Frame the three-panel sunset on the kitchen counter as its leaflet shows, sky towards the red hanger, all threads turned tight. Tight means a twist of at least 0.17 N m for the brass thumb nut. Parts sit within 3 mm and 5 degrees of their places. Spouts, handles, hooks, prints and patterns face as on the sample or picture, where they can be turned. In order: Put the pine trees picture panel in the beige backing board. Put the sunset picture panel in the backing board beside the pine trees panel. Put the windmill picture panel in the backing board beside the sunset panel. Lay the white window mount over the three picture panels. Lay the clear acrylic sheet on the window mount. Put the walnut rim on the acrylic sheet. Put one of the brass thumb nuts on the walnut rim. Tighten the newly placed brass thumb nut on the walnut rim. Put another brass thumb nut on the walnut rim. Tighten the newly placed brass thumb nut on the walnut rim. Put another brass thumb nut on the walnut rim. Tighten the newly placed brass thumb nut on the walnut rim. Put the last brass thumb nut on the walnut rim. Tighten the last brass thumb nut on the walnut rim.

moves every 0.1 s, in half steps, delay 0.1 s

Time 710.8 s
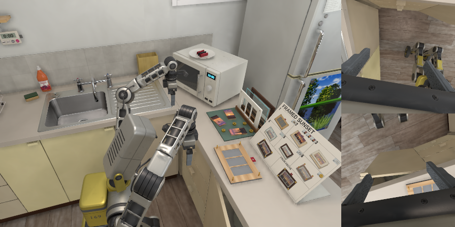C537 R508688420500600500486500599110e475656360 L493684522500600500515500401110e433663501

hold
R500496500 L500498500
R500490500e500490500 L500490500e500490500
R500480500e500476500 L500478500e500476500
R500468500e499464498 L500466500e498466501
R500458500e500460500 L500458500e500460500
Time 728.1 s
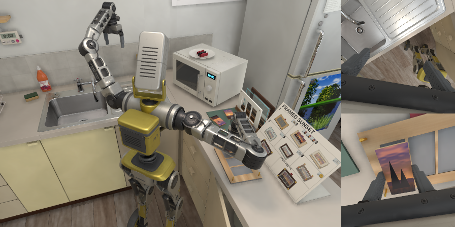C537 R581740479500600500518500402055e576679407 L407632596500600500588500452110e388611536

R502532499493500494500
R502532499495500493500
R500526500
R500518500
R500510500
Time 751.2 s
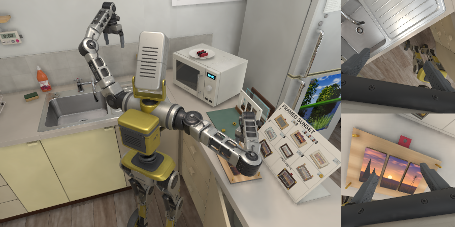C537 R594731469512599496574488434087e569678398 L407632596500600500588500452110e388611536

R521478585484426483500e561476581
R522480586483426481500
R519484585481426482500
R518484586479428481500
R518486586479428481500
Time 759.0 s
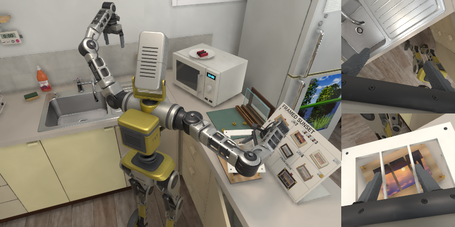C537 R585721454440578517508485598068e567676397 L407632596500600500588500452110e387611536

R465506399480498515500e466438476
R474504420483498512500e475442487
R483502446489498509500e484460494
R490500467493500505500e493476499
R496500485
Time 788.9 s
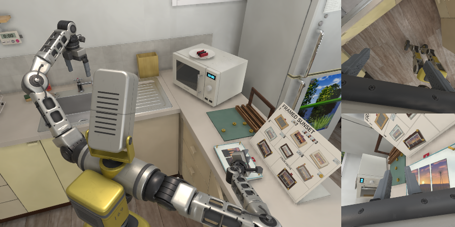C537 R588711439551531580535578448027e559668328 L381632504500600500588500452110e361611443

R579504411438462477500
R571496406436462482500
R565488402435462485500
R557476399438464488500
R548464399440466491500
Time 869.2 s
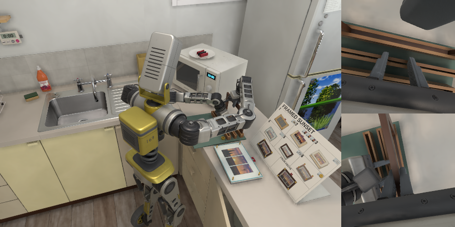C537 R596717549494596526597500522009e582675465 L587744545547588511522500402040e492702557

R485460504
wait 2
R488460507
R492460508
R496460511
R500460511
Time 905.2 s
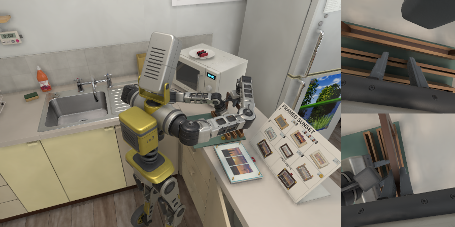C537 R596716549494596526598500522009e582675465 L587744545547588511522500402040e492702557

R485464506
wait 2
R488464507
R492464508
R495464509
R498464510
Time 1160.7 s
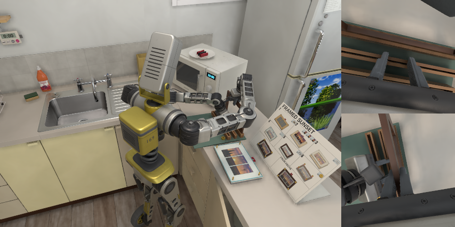C537 R596712548494596526598500522009e582673465 L587744545547588510522500402040e492702557

hold
hold
hold
hold
hold
hold
hold
hold
hold
hold
hold
hold
hold
hold
hold
hold
hold
hold
hold
hold
hold
hold
hold
hold
hold
hold
hold
hold
hold
hold
hold
hold
hold
hold
hold
hold
hold
hold
hold
hold
hold
hold
hold
hold
hold
hold
hold
hold
hold
hold
hold
hold
hold
hold
hold
hold
hold
hold
hold
hold
hold
hold
hold
hold
hold
hold
hold
hold
R490448507
hold
hold
hold
hold
hold
hold
hold
hold
hold
hold
hold
hold
hold
hold
hold
hold
hold
hold
hold
hold
hold
hold
hold
hold
hold
hold
hold
hold
hold
hold
hold
hold
hold
hold
hold
hold
hold
hold
hold
hold
hold
hold
hold
hold
hold
hold
hold
hold
hold
hold
hold
hold
hold
hold
hold
hold
hold
hold
hold
hold
hold
hold
hold
hold
hold
hold
hold
hold
hold
hold
hold
hold
hold
hold
hold
hold
hold
hold
hold
hold
hold
hold
hold
hold
hold
hold
hold
hold
hold
hold
hold
hold
hold
hold
hold
hold
hold
hold
hold
hold
hold
hold
hold
hold
hold
hold
hold
hold
hold
hold
hold
hold
hold
hold
hold
hold
hold
hold
R492448506
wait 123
R492448506
hold
hold
hold
hold
hold
hold
hold
hold
hold
hold
hold
hold
hold
hold
hold
hold
hold
hold
hold
hold
hold
hold
hold
hold
hold
hold
hold
hold
hold
hold
hold
hold
hold
hold
hold
hold
hold
hold
hold
hold
hold
hold
hold
hold
hold
hold
hold
hold
hold
hold
hold
hold
hold
hold
hold
hold
hold
hold
hold
hold
hold
hold
hold
hold
hold
hold
hold
hold
hold
hold
hold
hold
hold
hold
hold
hold
hold
hold
hold
hold
hold
hold
hold
hold
hold
hold
hold
hold
hold
hold
hold
hold
hold
hold
hold
hold
hold
hold
hold
hold
hold
hold
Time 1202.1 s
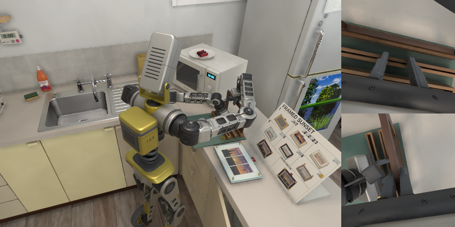C537 R596712548494596526598500522009e582673465 L587744545547588510522500402040e492702557

hold
hold
hold
hold
hold
hold
hold
hold
hold
hold
hold
hold
hold
hold
hold
hold
hold
hold
hold
hold
hold
hold
hold
hold
hold
hold
hold
hold
hold
hold
hold
hold
hold
hold
hold
hold
hold
hold
hold
hold
hold
hold
hold
hold
hold
hold
hold
hold
hold
hold
hold
hold
hold
hold
hold
hold
hold
hold
hold
hold
hold
hold
hold
hold
hold
hold
hold
hold
hold
hold
hold
hold
hold
hold
hold
hold
hold
hold
R492448506
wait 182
R492448506
hold
hold
hold
hold
hold
hold
hold
hold
hold
hold
hold
hold
hold
hold
hold
hold
hold
hold
hold
hold
hold
hold
hold
hold
hold
hold
hold
hold
hold
hold
hold
hold
hold
hold
hold
hold
hold
hold
hold
hold
hold
hold
hold
hold
hold
hold
hold
hold
hold
hold
hold
hold
hold
hold
hold
hold
R492454506 L493550509
R493460505 L492546508
R495468504 L492542508
R495474504 L492536508
R496482502 L492530508
R498490501 L492524508
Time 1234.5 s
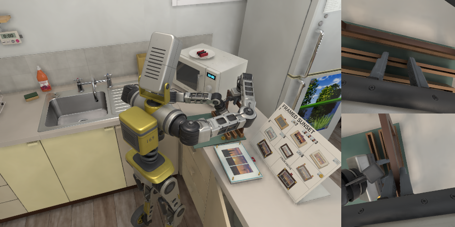C537 R596711548494596526598500522009e582672465 L587744545546588510522500402040e492702557

R498496501 L492520506
R500500500 L492516506
R500502500
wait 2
R500502500503498503511
hold
R503500501504498500500
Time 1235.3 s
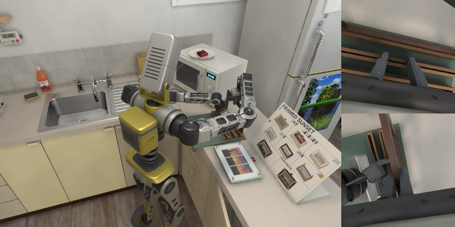C537 R595711548493596527597500523020e582673465 L587744545546588510522500402040e492702556

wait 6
R501502502
hold
hold
R501502502
hold
hold
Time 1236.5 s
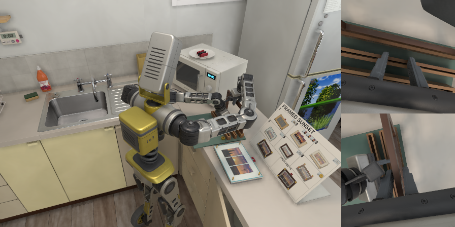C537 R596712548493596529597500523020e583673464 L587744545546588510522500402040e492702556

R501498502
R500494500500502500500
R502486499
R503484497
R502486499
R500490500
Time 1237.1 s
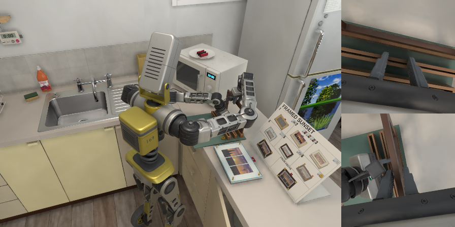C537 R596709547494596529597500523020e583672463 L587744545546588510522500402040e492702556

hold
hold
R501502502500502500480
hold
hold
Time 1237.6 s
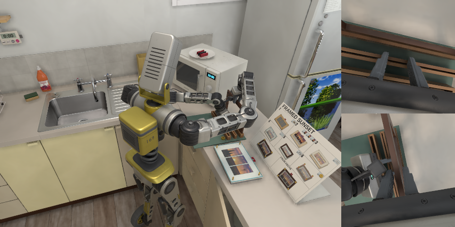C537 R596708547494595529598500522009e583671463 L587744545546588510522500402040e492702556

R500502500
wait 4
R500500500 L494518507
R500496500 L494520507
R500492500 L494524507
R500490500 L494528507
R500486500 L494530507
R499482503 L494534507
R499478503 L495538509
R499474503 L495542509
R499470503 L495546509
R499466503 L495550509
R497462503 L495552509
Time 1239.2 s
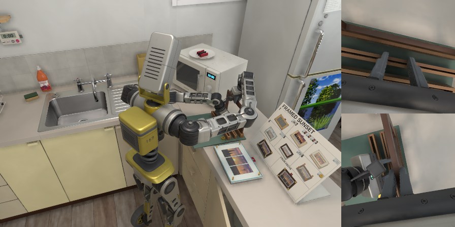C537 R596708547494596529598500522009e583671463 L587744545547588510522500402040e492702556

R497460503 L495554509
R497456503
R497454503
hold
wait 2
R497452503
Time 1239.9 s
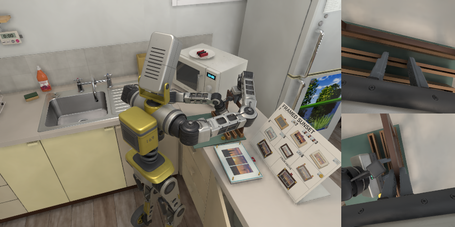C537 R596708547494596527598500521009e582671464 L587744545547588510522500402040e492702556

hold
hold
hold
hold
hold
hold
hold
hold
hold
hold
hold
hold
hold
hold
hold
hold
hold
hold
hold
hold
hold
hold
hold
hold
hold
hold
hold
hold
hold
hold
hold
hold
hold
hold
hold
hold
hold
hold
hold
hold
hold
hold
hold
hold
hold
hold
hold
hold
hold
hold
hold
hold
hold
hold
hold
hold
hold
hold
hold
hold
R495452504
hold
hold
hold
hold
hold
hold
hold
hold
hold
hold
hold
hold
hold
hold
hold
hold
hold
hold
hold
hold
hold
hold
hold
hold
hold
hold
hold
hold
hold
hold
hold
hold
hold
hold
hold
hold
hold
hold
hold
hold
hold
hold
R496452506
hold
hold
hold
hold
hold
hold
hold
hold
hold
hold
hold
hold
hold
hold
hold
hold
hold
R495450504
hold
hold
hold
hold
hold
hold
hold
hold
hold
hold
hold
hold
hold
hold
hold
hold
hold
hold
hold
hold
hold
hold
hold
hold
hold
hold
hold
hold
hold
hold
hold
hold
hold
hold
hold
hold
hold
hold
hold
hold
hold
hold
hold
hold
hold
hold
hold
hold
hold
hold
hold
hold
hold
hold
hold
hold
hold
hold
hold
hold
R496450506
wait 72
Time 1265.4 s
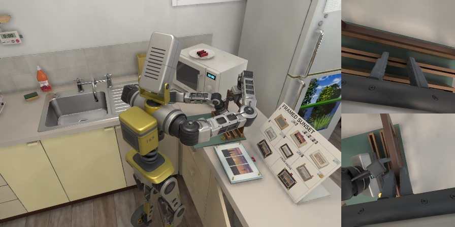C537 R596707547494596527598500521009e582671464 L587744545547588510522500402040e492702556

hold
hold
hold
hold
R496450506
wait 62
R495450504
hold
hold
hold
hold
hold
hold
hold
hold
hold
hold
hold
hold
hold
hold
hold
hold
hold
hold
hold
hold
hold
hold
hold
hold
hold
hold
hold
hold
hold
hold
hold
hold
hold
hold
hold
hold
hold
hold
hold
hold
hold
R496450506
hold
hold
hold
hold
hold
hold
hold
hold
hold
hold
hold
hold
hold
hold
hold
hold
hold
hold
hold
hold
hold
hold
hold
hold
hold
hold
hold
hold
hold
hold
hold
hold
hold
hold
hold
hold
hold
hold
hold
hold
hold
hold
hold
hold
hold
hold
hold
hold
hold
hold
hold
hold
hold
hold
hold
hold
hold
hold
hold
hold
hold
R496450506
hold
hold
hold
hold
hold
hold
hold
hold
hold
hold
hold
hold
hold
hold
hold
hold
hold
hold
hold
hold
hold
hold
hold
hold
hold
hold
hold
hold
hold
hold
hold
hold
hold
hold
hold
hold
hold
hold
hold
hold
hold
hold
hold
hold
hold
hold
hold
hold
hold
hold
hold
hold
hold
hold
hold
hold
hold
hold
hold
hold
R496450506
hold
hold
hold
hold
hold
hold
hold
hold
hold
hold
hold
hold
hold
hold
hold
hold
hold
hold
hold
hold
hold
hold
hold
hold
hold
hold
hold
hold
hold
hold
hold
hold
hold
hold
hold
hold
hold
hold
hold
hold
hold
hold
hold
hold
hold
hold
hold
hold
hold
hold
hold
hold
hold
hold
hold
hold
hold
hold
hold
hold
R496450506
hold
hold
hold
hold
hold
hold
hold
hold
hold
hold
hold
hold
hold
hold
hold
hold
hold
hold
hold
hold
hold
hold
hold
hold
hold
hold
hold
hold
hold
hold
hold
hold
hold
hold
hold
hold
hold
hold
hold
hold
hold
hold
hold
hold
hold
hold
hold
hold
hold
hold
hold
hold
hold
hold
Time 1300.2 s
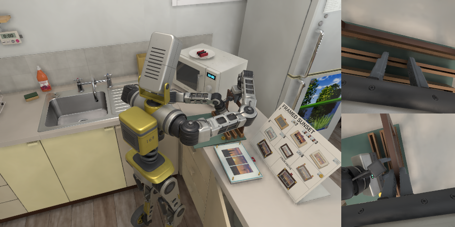C537 R596707547495596526598500521009e582670464 L588744545547588510522500402040e492702556

hold
hold
hold
hold
hold
hold
R496450506
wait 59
R496450506
hold
R495450509
R496450511
R494450511
R494450511
hold
hold
hold
hold
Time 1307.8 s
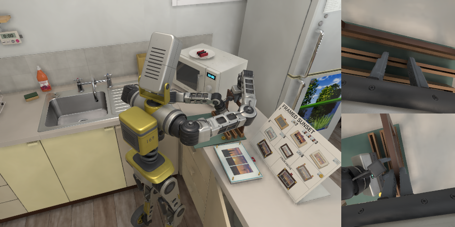C537 R596706547495596526598500522009e582670465 L588744545547587511522500402040e492702556

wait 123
R495450509
hold
hold
hold
hold
hold
hold
hold
hold
hold
hold
hold
hold
hold
hold
hold
hold
hold
hold
hold
hold
hold
hold
hold
hold
hold
hold
hold
hold
hold
hold
hold
hold
hold
hold
hold
hold
hold
hold
hold
hold
hold
hold
hold
hold
hold
hold
hold
hold
hold
hold
hold
hold
hold
hold
hold
hold
hold
hold
hold
hold
hold
hold
hold
hold
hold
hold
hold
hold
hold
hold
hold
R495454509
hold
R495456509
hold
hold
hold
hold
hold
hold
hold
hold
hold
hold
hold
hold
hold
hold
hold
hold
hold
hold
hold
hold
hold
hold
hold
hold
hold
hold
hold
hold
hold
R495456509
hold
hold
hold
hold
hold
R495458509
hold
hold
hold
hold
hold
hold
hold
hold
hold
hold
hold
hold
hold
hold
hold
hold
hold
hold
hold
hold
hold
hold
hold
hold
hold
hold
R495458509
hold
hold
hold
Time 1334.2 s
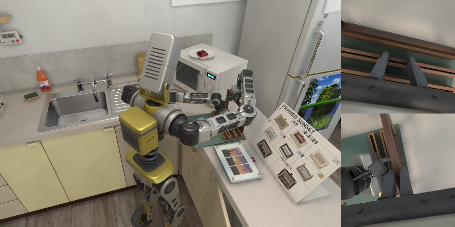C537 R596706548495596526598499522009e582670465 L588744546547587511522500402040e492702556

hold
hold
hold
hold
hold
hold
hold
hold
hold
hold
hold
hold
hold
hold
hold
hold
hold
hold
hold
hold
hold
hold
hold
hold
hold
hold
hold
hold
hold
hold
hold
hold
hold
hold
hold
hold
hold
hold
hold
hold
hold
hold
hold
hold
hold
hold
hold
hold
hold
hold
hold
hold
hold
hold
hold
hold
R495460509
hold
hold
hold
hold
hold
hold
hold
hold
hold
hold
hold
hold
hold
hold
hold
hold
hold
hold
hold
hold
hold
hold
hold
hold
hold
hold
hold
hold
hold
hold
hold
hold
hold
hold
hold
hold
hold
hold
hold
hold
hold
hold
hold
hold
hold
hold
hold
hold
hold
hold
hold
hold
hold
hold
hold
hold
hold
hold
hold
R495458509
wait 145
R497460508
hold
hold
hold
hold
hold
hold
hold
hold
hold
hold
hold
hold
hold
hold
hold
hold
hold
hold
hold
hold
hold
hold
hold
hold
hold
hold
hold
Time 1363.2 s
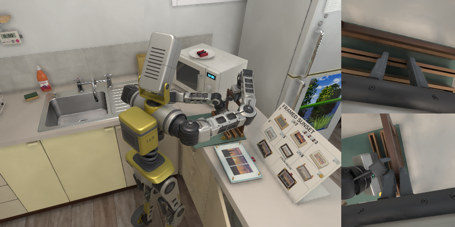C537 R596706548495596526598499522009e582670465 L588744546547587511522500402040e492702556

hold
R506502504
hold
hold
hold
hold
